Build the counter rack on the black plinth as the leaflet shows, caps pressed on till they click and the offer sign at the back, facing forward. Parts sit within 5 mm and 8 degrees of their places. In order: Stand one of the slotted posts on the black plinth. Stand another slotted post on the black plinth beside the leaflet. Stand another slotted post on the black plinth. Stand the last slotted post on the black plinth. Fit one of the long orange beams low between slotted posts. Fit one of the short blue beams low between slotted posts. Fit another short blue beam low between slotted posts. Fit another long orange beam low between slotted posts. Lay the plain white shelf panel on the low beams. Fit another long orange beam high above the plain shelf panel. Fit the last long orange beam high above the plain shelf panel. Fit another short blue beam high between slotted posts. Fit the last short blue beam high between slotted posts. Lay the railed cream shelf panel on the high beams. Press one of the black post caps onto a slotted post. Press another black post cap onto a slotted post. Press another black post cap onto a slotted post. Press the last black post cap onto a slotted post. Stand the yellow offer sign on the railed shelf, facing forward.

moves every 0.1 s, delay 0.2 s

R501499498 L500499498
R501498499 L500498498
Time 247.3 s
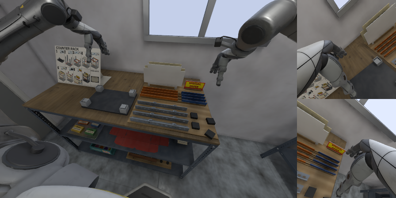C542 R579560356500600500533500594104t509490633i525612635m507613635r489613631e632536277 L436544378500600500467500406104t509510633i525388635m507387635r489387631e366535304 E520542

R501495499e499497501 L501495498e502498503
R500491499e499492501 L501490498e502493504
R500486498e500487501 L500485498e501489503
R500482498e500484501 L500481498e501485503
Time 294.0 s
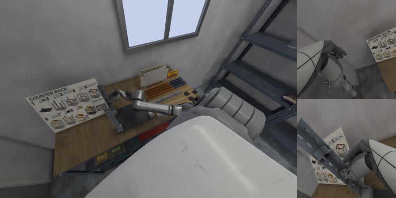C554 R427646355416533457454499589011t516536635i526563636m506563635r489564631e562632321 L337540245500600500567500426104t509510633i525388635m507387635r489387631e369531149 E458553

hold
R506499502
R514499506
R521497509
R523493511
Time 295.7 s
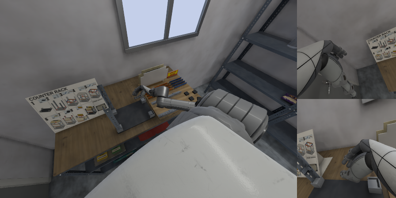C554 R475653371424562478465491593018t516533634i525568636m506567635r489568632e598615316 L337540246500600500567500426104t509510633i525388635m507387635r489387631e369531149 E458553

R553512514506500484500
R553511514505499484500
R553511514504499484500
R553511514503498484500
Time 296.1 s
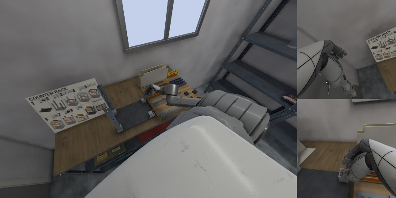C554 R497659378440579486466490593018t516533634i525568636m506567635r489568632e610604315 L337540246500600500567500426104t509510633i525388635m507387635r489387631e369531150 E458553

R553512514502497485500
R553512515502496486500
R552512514501496487500
R550511513501496489500
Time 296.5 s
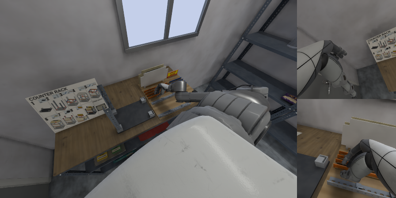C554 R520664384459590489461494592018t516533634i525568636m506567635r489568632e617588319 L337540246500600500567500426104t509510633i525388635m507387635r489387631e368531150 E458553

R544510511501497491500
R534509508500497494500
R522506505500498497500
R510502502
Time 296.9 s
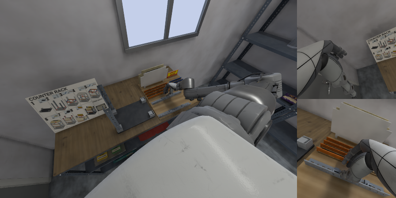C554 R540670390474596489456499590018t516533634i525568636m506567635r489568632e620575323 L337540246500600500567500426104t509510633i525388635m507387635r489387631e368531149 E458553

hold
hold
hold
hold
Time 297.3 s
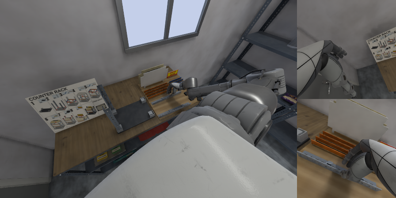C554 R546672392477597488454500589018t516533634i525568636m506567635r489568632e620573324 L337540246500600500567500426104t509510633i525388635m507387635r489387631e368531149 E458553

hold
R499500499
R498500499
hold
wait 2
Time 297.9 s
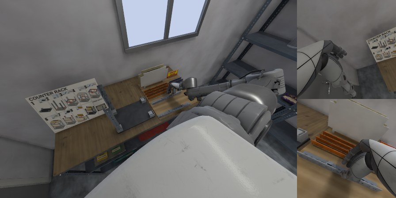C554 R546672392477597488454500589018t516533634i525568636m506567635r489568632e620573324 L337540246500600500567500426104t509510633i525388635m507387635r489387631e368531149 E458553

R500507498
R500515498500500499500
R500520499
R500519500
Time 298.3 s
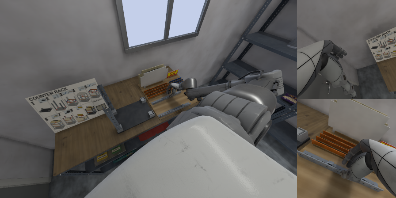C554 R545673391477597488454500589018t516533634i525568636m506567635r489568632e620574324 L337540246500600500567500426104t509510633i525388635m507387635r489387631e368531149 E458553

R500517499
R500513499
R501507499
hold
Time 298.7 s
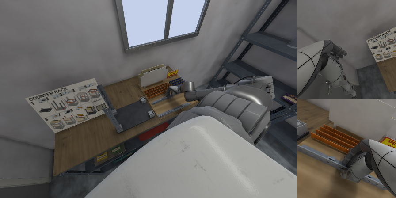C554 R545681391478597488454500589018t516533634i525568636m506567635r489568632e617581323 L337540246500600500567500426104t509510633i525388635m507387635r489387631e368531149 E458553

hold
Rt500503500i500497500m500498500r500498500
Rt501506500i500493500m500495500r500494500
Rm500495500
Rt501505500i500493499m500495500r500494500
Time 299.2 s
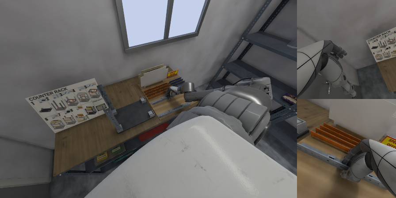C554 R545683391478597488454500589016t516534635i525567636m506567635r489568632e617583323 L337540246500600500567500426104t509510633i525388635m507387635r489387631e368531149 E458553

Rt501505500i500493499m500495500r500494500
Rt501505500m500495500r500494500
Rt501505500i499500500m500495500
Rt500505498i499497499m500499499r500498499
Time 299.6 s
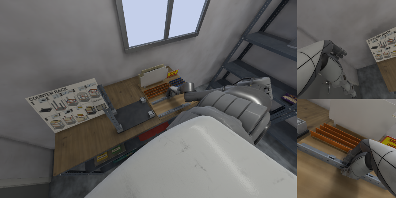C554 R545683391478597488454500589002t517541635i525559636m506560636r489560632e617583323 L337540246500600500567500426104t509510633i525388635m507387635r489387631e368531149 E458553

R501499498t501513495i498492497m500498498r500497499
R501494498t502519491i498488495m500495496r500496498
R500487499t502520492
R500479500t502520492i498488495m500494497
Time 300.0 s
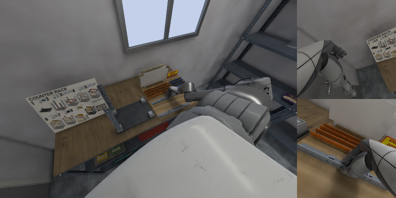C554 R545683391478597488454500589000t517542635i525558636m506558636r489558632e617583323 L337540246500600500567500426104t509510633i525388635m507387635r489387631e368531149 E458553

R500473500t502519493
R500470499t502519493i497487495m499495498r500498499
R500472499t502519492e504475505
R500482499t502519492e502484504
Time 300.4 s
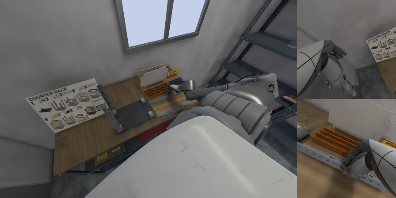C554 R545677391478597488454500589000t517543634i525558636m507557635r489556631e619577323 L337540246500600500567500426104t509510633i525388635m507387635r489387631e368531149 E458553

Rt502519492e500493503
Rt501519493
Rt501519492
R500497499501500500500t501519492
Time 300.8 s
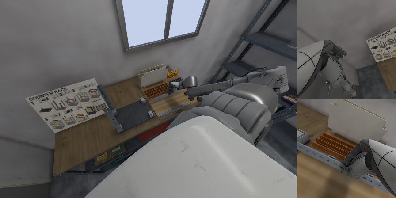C554 R545669391478597488454500589000t517544634i525558636m506557635r489556631e620570325 L337540246500600500567500426104t509510633i525388635m507387635r489387631e368531149 E458553

R496493497504498500500t501519492
R491488496507495499500t501519492
R486484494510492498500t501519493
R483483494512491497500t501519492m500496498
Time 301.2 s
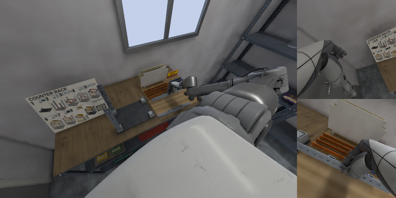C554 R545669391478597489454500589000t517544634i525558636m506557635r489556631e621571323 L337540246500600500567500426104t509510633i525388635m507387635r489387631e368531149 E458553

R482483493514489497500t501519492
R482482494515489497500t501519492
R483483494516488497500t501519492
R483485493515488497500t501519492
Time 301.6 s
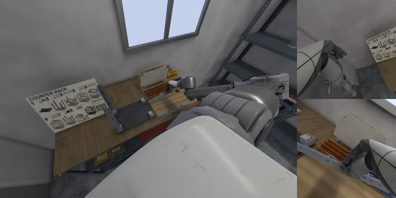C554 R538662390482598503442487581000t517543634i525558636m506557635r489556631e622575319 L337540246500600500567500426104t509510633i525388635m507387635r489387631e368531149 E458553

R483485493515488497500t501519492e499512493
R484486494515489497500t500519492e499512493
R485486494516489497500t500519493
R485487494515488497500t500519493
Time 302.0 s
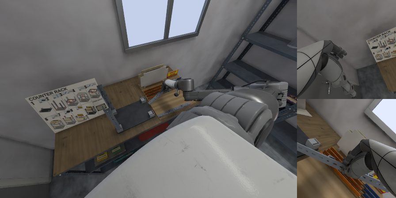C554 R531656388485596522429474565000t517543634i525558636m506557635r489557631e623581315 L337540246500600500567500426104t509510633i525388635m507387635r489387631e368531149 E458553

R486487493515488497500t500519492
R486488494515488496500t500519492
R486488494515488497500t500519492
R486488495515488497500t500519492
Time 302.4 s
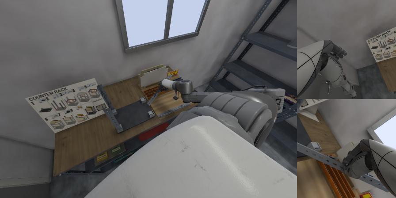C554 R526652387485591538419467549000t517543634i525558636m506557635r489557631e622586311 L337540246500600500567500426104t509510633i525388635m507387635r489387631e368531149 E458553

R487488495515489497500t500519492
R487488495516489497500t500519492
R487488495515488497500t500519492
R487489495515488497500t500519493
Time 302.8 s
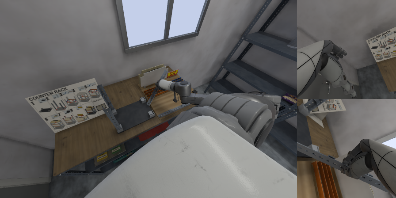C554 R519646386482581556410463524000t517543634i525557636m506557635r489557631e621592308 L337540246500600500567500426104t509510633i525388635m507387635r489387631e368531149 E458553

R487489495515488496500t500519493
R487489495515488496500t500519493
R486488496515488497500t500519492
R486488496515488497500t499519492
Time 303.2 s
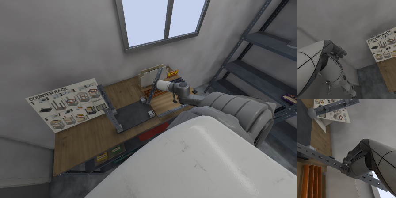C554 R513642385475568569406465501000t517543634i525557636m506557635r489557631e619597305 L337540246500600500567500426104t509510633i525388635m507387635r489387631e368531150 E458553

R486488496515488497500t499519492
R486487496515489497500t499519493
R485487496515489497500t499519493
R484487496515488497500t499519493
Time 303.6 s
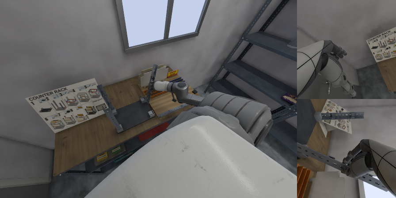C554 R507637384466553577407472478000t517543634i525557636m506557635r489557631e617603303 L337540246500600500567500426104t509510633i525388635m507387635r489387631e368531149 E458553

R484487496516488497500t499519492
R483486497515488497500t499519492
R482485497514489497500t499519492
R482486497513490497500t499518493
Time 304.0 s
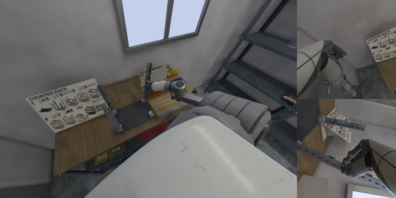C554 R500631383455538581411484458000t517543634i525557636m506557635r489557631e613608303 L337540246500600500567500426104t509510633i525388635m507387635r489387631e368531150 E458553

R485491497511492497500t499518493
R489496498507494498500t499518493m500496499
R495507498503497499500t499518493
R499514499t499518493m500496498
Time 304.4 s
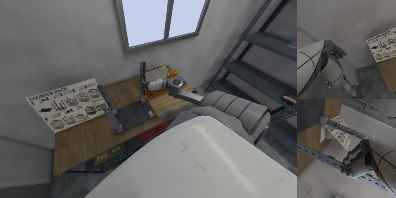C554 R493627382446526580417496445000t517543634i525557636m506557635r489557631e610609308 L337540246500600500567500426104t509510633i525388635m507387635r489387631e369531149 E458553

R501512499t498518493
Rt498518493
Rt498518493
Rt498518493
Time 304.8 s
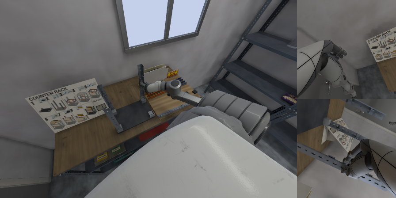C554 R490630382443523579419499442000t517543634i525557636m506557635r489557632e607613306 L337540245500600500567500426104t509510633i525388635m507387635r489387631e369531149 E458553

Rt498518493
Rt498518493
Rt498518493
R502498499t498518493
Rt498518493
Rt498518493
